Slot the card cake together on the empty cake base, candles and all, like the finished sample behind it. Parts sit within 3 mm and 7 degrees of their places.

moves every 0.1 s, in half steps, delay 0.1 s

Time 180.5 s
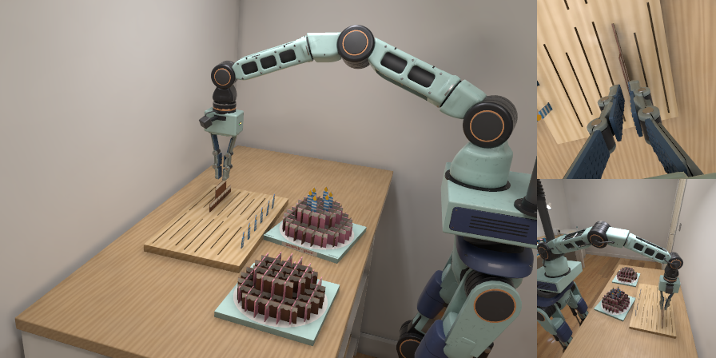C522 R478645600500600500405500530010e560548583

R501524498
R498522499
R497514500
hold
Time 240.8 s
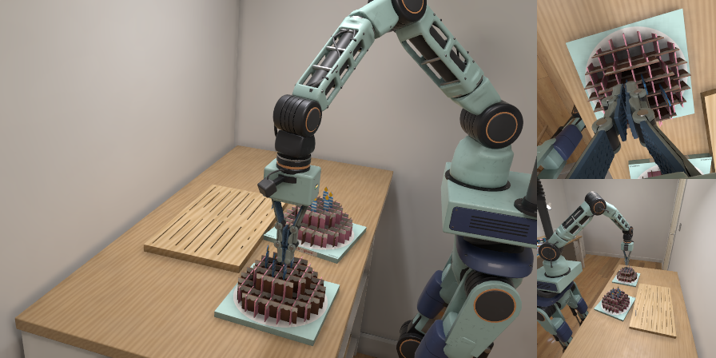C522 R520636478501600501406501535001e569519533

R500504500
R500504500
hold
hold
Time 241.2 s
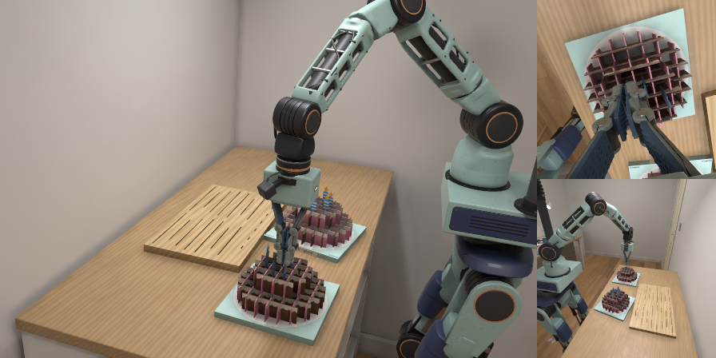C522 R520637478501600501406501535001e569519533

hold
R501500498500500500510
R500500500500500500504
R500494500
R500482500
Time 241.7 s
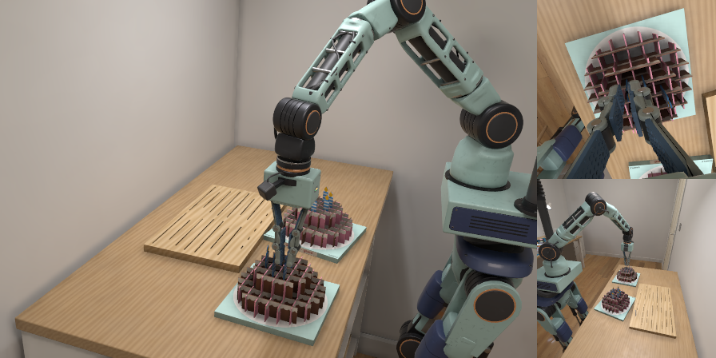C522 R520637478501600501406501535010e569519533

R499466510e510488516
R499450528
R498454554
R498470581
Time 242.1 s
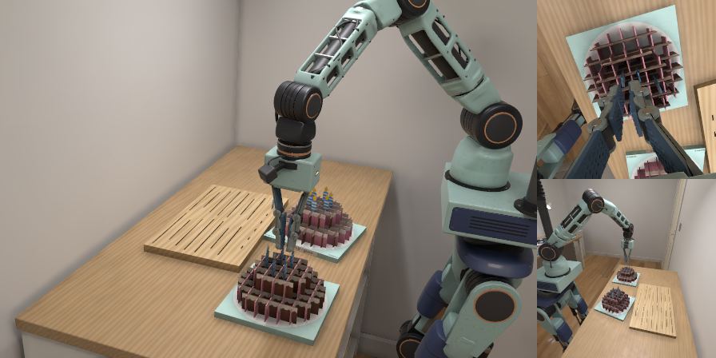C522 R520627484501600501406500535010e573514539

R497486598
R496494605501498498500
R497498604
R496500602500498500500
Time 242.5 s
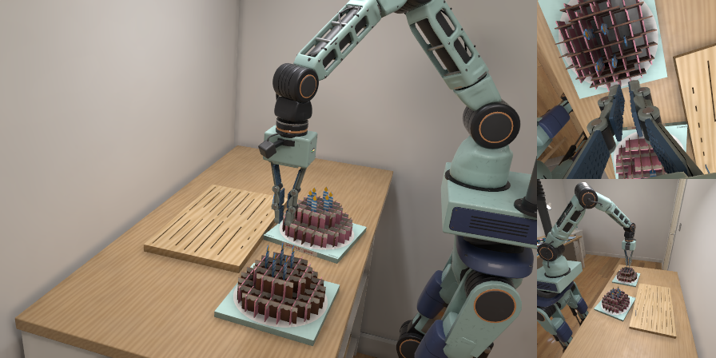C522 R519625503501600501406501534010e577510547

R496502605
R497500604
R497500604501498498500
R496500605
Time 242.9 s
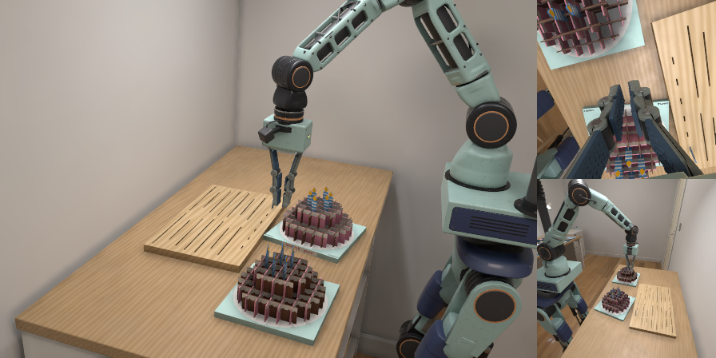C522 R518626525500600500406500533010e583507558

R496500602e516500546
R497500604e517502547
R497500604
R496500602502498501500
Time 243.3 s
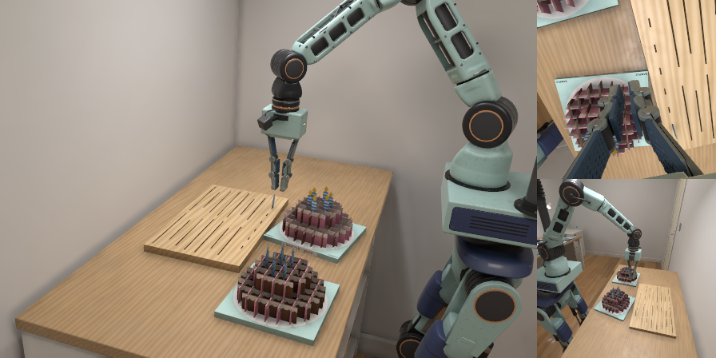C522 R517626548501600500405501533010e587507568

R496500602
R497502604
R496506605501500498500
R495510602501498498500
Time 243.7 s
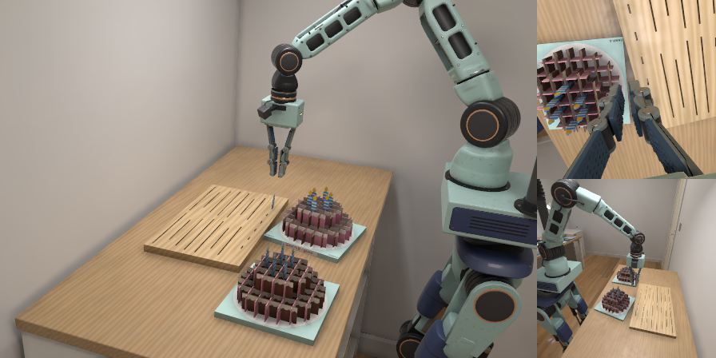C522 R516626573501600500405501532010e590509579

R496526592
R498552578
R497572556
R498580533502498501500
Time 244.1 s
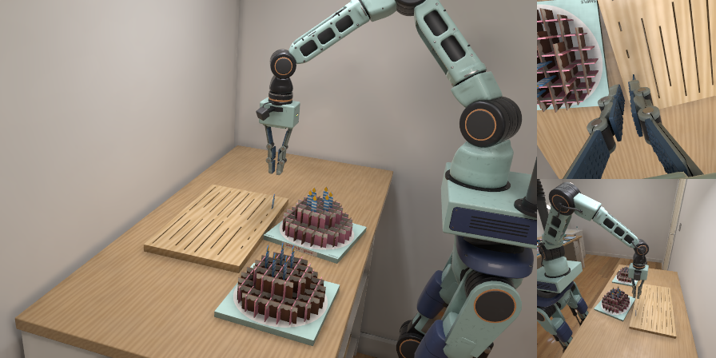C522 R515636590501600500405501531010e587516587

R500570516
R500548506
R499524502
R500508500
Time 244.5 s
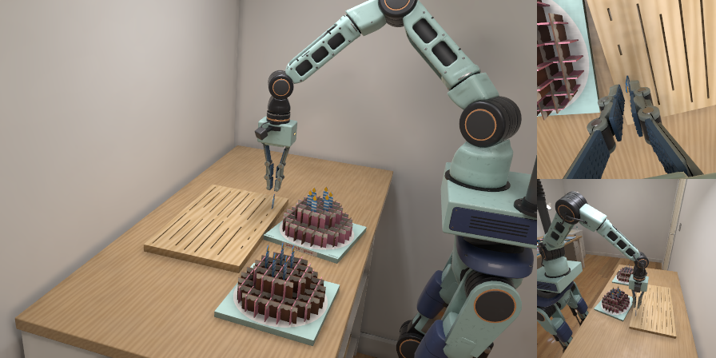C522 R515647592501600500405501530010e583521590

hold
R500500500
hold
R500502500
R503508500
R503518500497500500500
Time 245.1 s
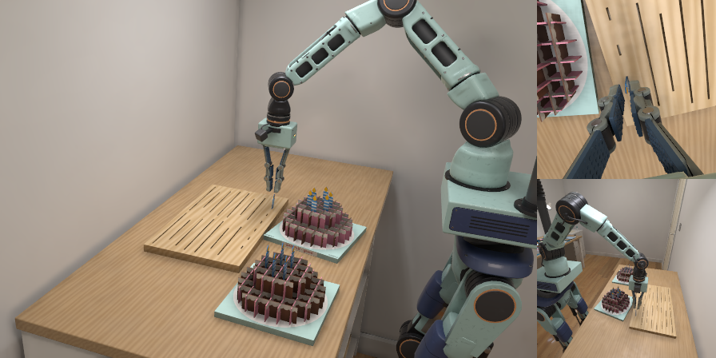C522 R515647592500600500405500530010e583521590

R500526500
R497526503
R497520500
R497512500
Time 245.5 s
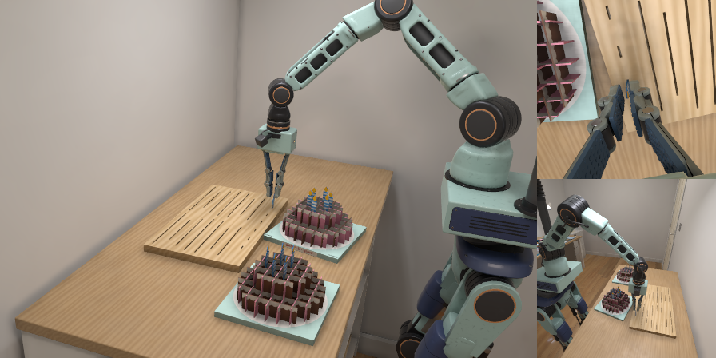C522 R515653592500600499405501530010e581524591

hold
hold
R500500500500500500490
hold
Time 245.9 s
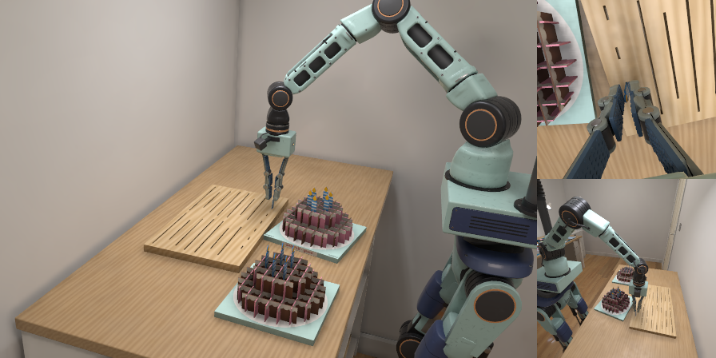C522 R515654592500600499405501530010e580525592

hold
hold
hold
hold
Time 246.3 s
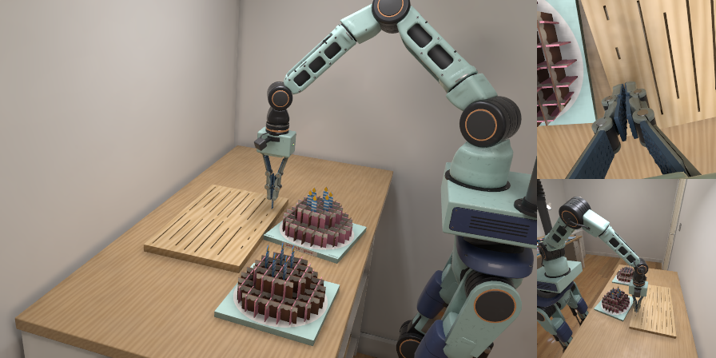C522 R515654592500600499405501530001e580525592

R502486501
R502470501
R501446498
R501424496e531466492
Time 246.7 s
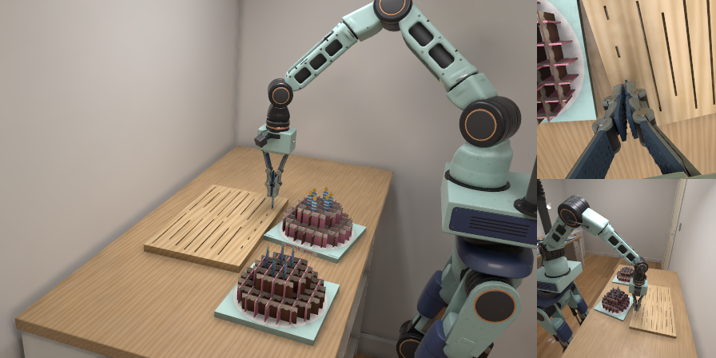C522 R515651592500600499405500530001e582523591

R501408490
R503402481500502500500
R505406461
R506416444
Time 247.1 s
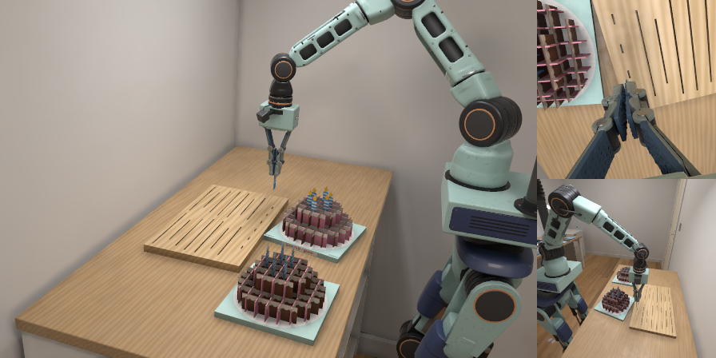C522 R515632590500600499405500531001e590514587

R508438424
R508456409498502499500
R512478399
R512492399
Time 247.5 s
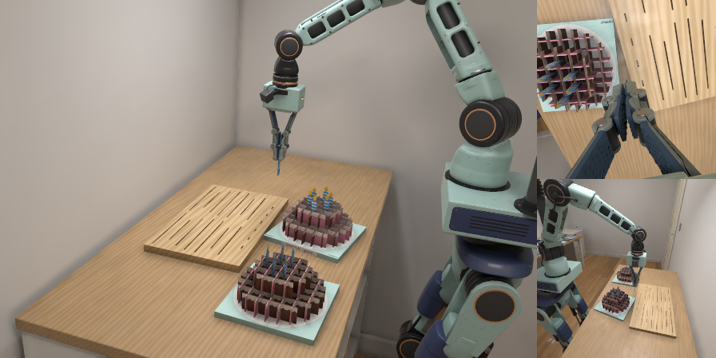C522 R517618575500600500405500531001e595505578

R510500397
R511502396500502500500
R511500396
R511500396
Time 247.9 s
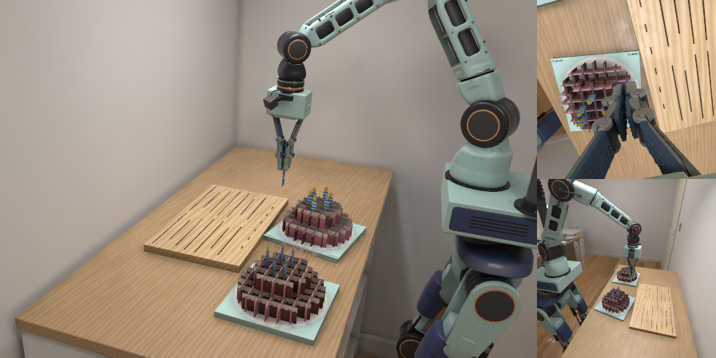C522 R520617552500600500405500532001e594502568

R511500396
R510500394497502500500
R511500393e482504471
R511500396
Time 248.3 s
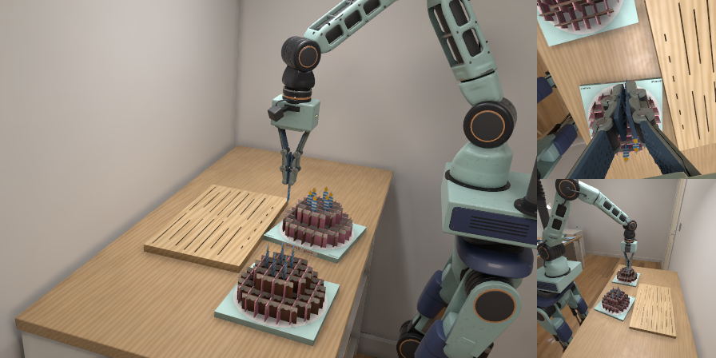C522 R522617530500600500406500533001e592501560

R511500396
R511500393499502502500
R511502396
R512502399
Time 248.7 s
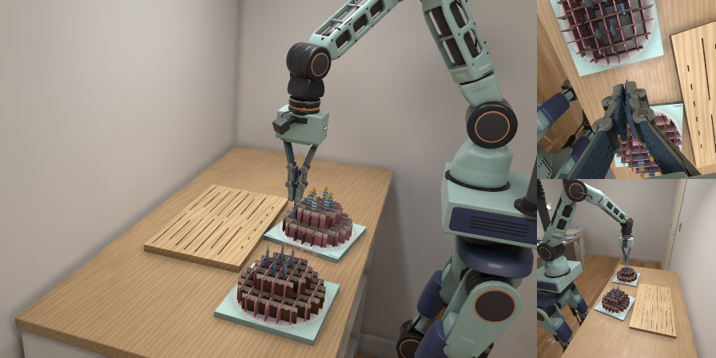C522 R525617507500600500406500534001e587503552

R511506406
R510508416
R506510439
R505510464
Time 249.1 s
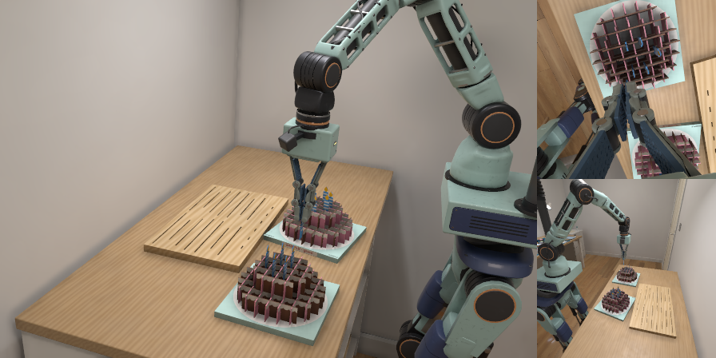C522 R528618486500600500406500534001e582506542

R500506484
R501502496500502500500
R500500500
hold
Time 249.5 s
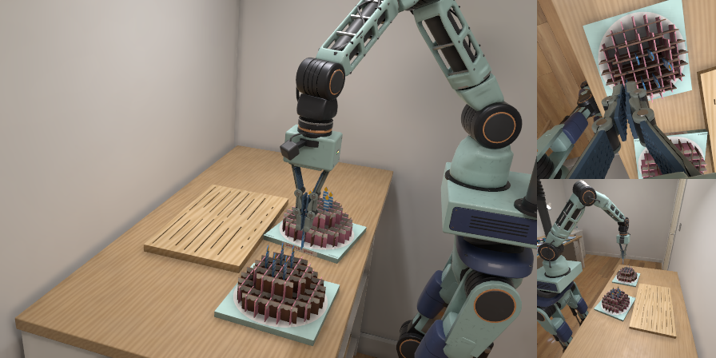C522 R528619481500600500406500535001e580508540

hold
R498510499
R498522499
R498538499500500497500
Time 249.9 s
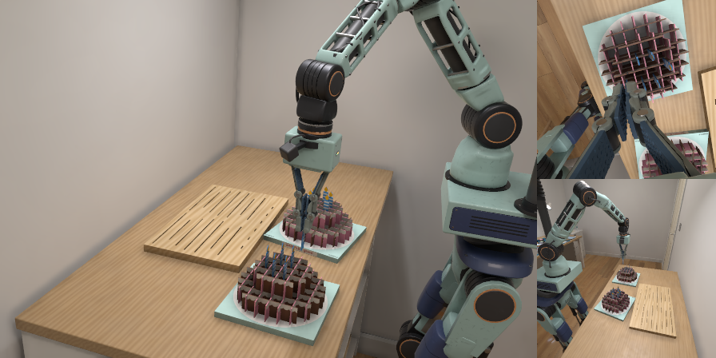C522 R528621481500600500406500535001e580508539

R498548499
R500544500
R500530500
hold
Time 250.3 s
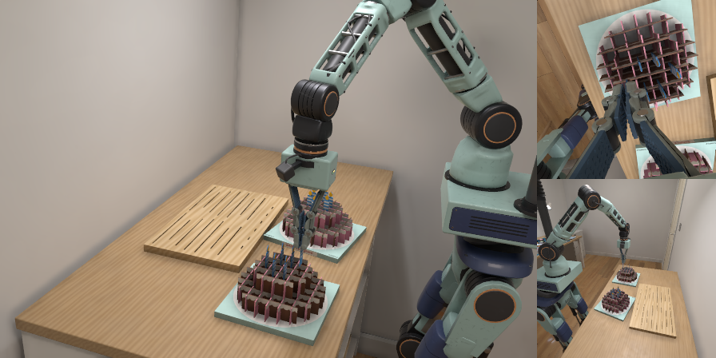C522 R528630481501600500406501535001e575512538

R500504500
R500500500
hold
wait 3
R497504500
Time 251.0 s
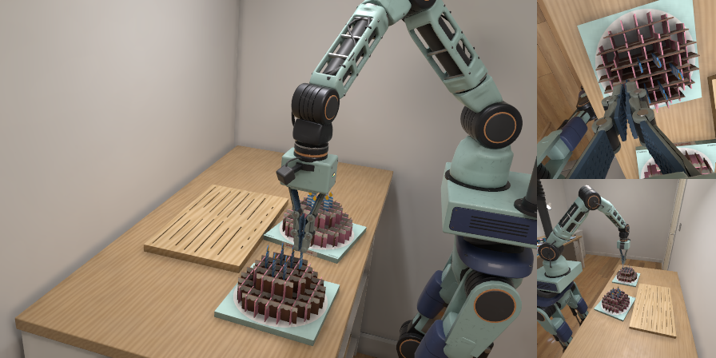C522 R528631481501600500406501535001e575512538

R497506500
R500508500
R500506500
R500506500
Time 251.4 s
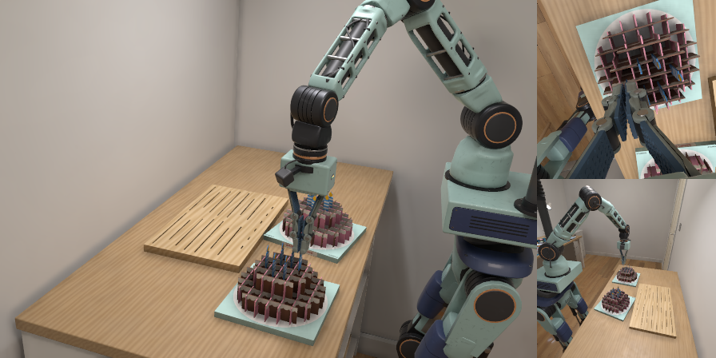C522 R528632481501600500406501535001e574513538

R500506500
hold
R500504500
R500506500
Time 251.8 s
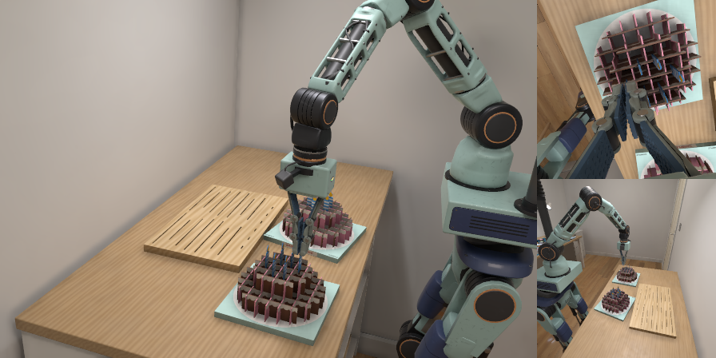C522 R528633481501600500406501535001e574513537

R500506500
R500504500
R500504500
R500504500
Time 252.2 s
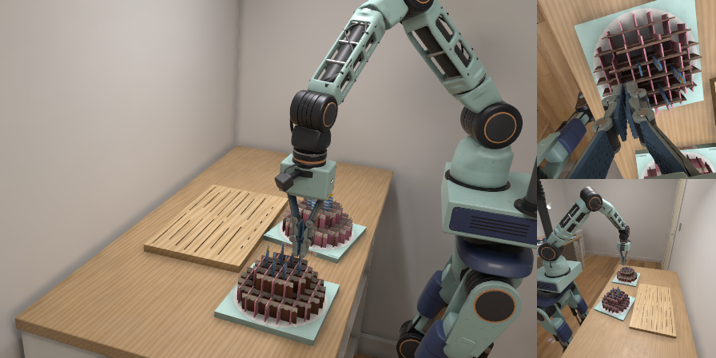C522 R528634481501600500406501535001e573514537

R500506500
R500506500
R500504500
R500504500
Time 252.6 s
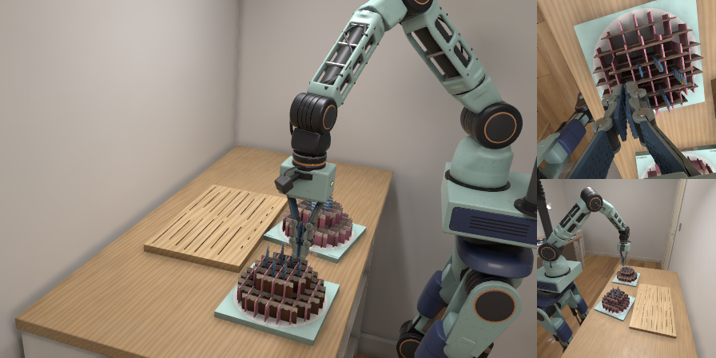C522 R528635481501600500406501535001e573514537

R502504501
R502506501
R500506500
hold
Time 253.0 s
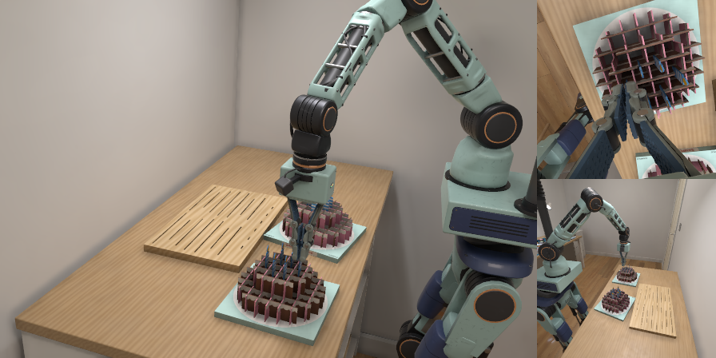C522 R528636481501600500406501535001e573514537

R500504500
hold
hold
hold
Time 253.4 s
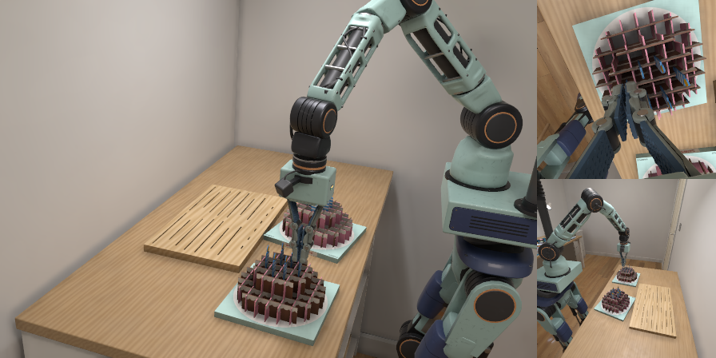C522 R528637481501600500406501535001e572515537

R500500500500500500510
R500500500500500500504
R500498500
R500488500
R500474500500500500540
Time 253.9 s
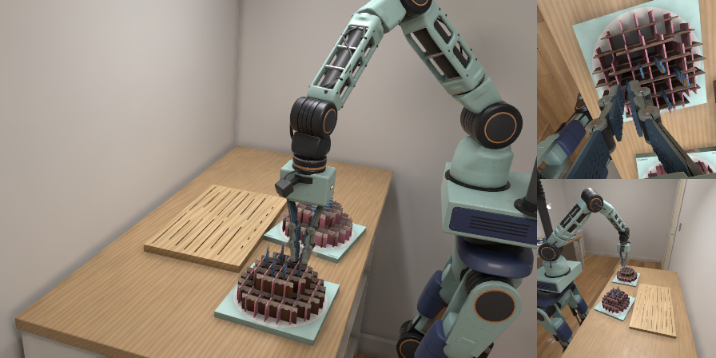C522 R528637481501600500406501535010e572515537

R500452497500500500540
R502434491500500500540e523478510
R508432475500500500540e523480501
R510442461499500502540e518486489
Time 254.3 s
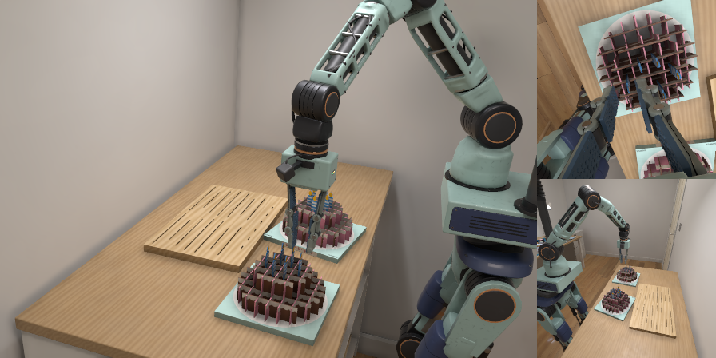C522 R528627480501600500406501535033e576511538

R510460461502500501540e510492485
R507480474502500501540e503498487
R503494487500500500540
R500498497498500499540
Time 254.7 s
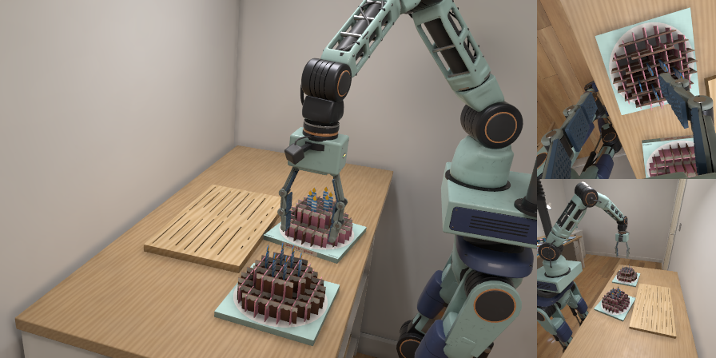C522 R530618473500600500406500535089e579509536

R500500500498500499534
R500502500500500500500
R500500500
hold
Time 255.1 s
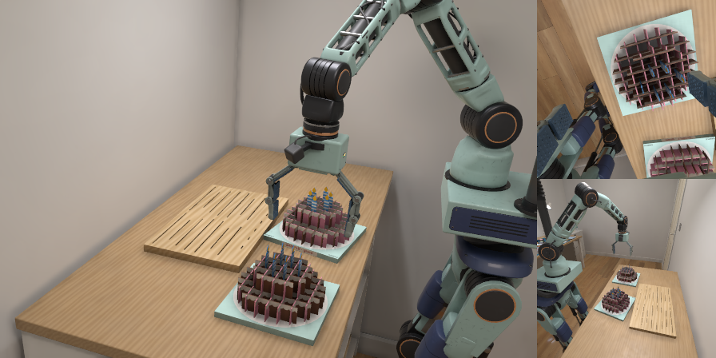C522 R530618473500600500406500535138e579509536

hold
hold
hold
hold
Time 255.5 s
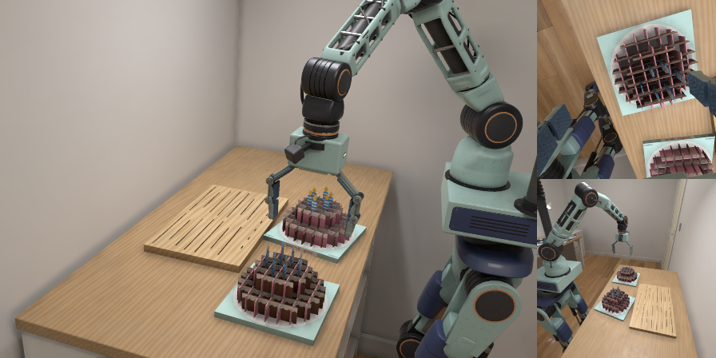C522 R530618473500600500406500535137e579509536

hold
hold
hold
hold
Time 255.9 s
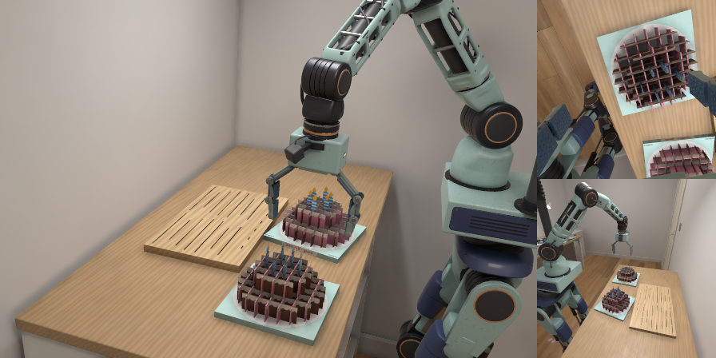C522 R530618473500600500406500535137e579509536

done
